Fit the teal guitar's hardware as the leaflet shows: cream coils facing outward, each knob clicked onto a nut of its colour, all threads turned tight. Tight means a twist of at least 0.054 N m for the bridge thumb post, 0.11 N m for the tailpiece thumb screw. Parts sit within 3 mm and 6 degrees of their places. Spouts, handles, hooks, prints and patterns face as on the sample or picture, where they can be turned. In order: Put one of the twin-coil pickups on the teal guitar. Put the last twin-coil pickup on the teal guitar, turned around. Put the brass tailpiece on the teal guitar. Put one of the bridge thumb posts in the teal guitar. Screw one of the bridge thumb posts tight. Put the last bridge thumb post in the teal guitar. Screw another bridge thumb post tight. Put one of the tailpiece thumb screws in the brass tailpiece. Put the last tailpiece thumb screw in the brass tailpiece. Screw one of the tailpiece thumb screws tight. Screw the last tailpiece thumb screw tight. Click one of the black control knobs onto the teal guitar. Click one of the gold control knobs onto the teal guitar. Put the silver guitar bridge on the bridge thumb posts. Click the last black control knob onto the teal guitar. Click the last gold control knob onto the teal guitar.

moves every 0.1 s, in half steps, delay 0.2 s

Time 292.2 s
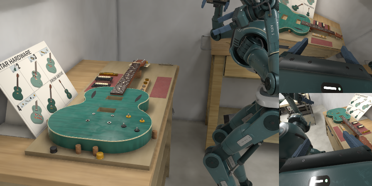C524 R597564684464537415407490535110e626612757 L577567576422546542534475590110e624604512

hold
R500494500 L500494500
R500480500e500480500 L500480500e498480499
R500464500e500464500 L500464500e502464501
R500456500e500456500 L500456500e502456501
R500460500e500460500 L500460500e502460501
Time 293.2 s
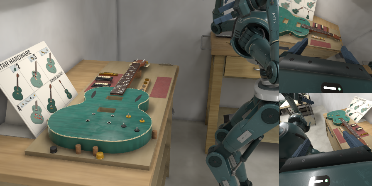C524 R597553684464537415407490535110e626602757 L577555576422546542534475590110e624594512

hold
hold
hold
B502503504
B506507513
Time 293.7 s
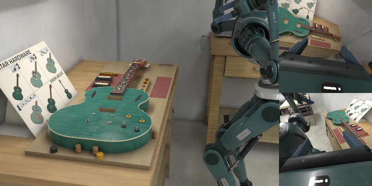C524 R597553684464537415407490535110e626601757 L577555576422546542534475590110e624593512

B511513523
B515519532
B519524541
B522528548
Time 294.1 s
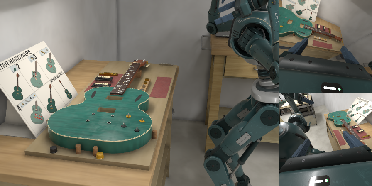C524 R592553680467537413406490532110e618601755 L576555572420546539531475592110e625593509

B524532554
B526535558
B527537561
B528537562
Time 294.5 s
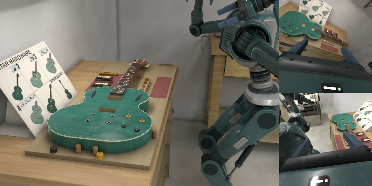C524 R570553660482537409402490516110e589601740 L572555550415546526515475596110e630593498

B528537562
B527536560
B525534557
B523530552
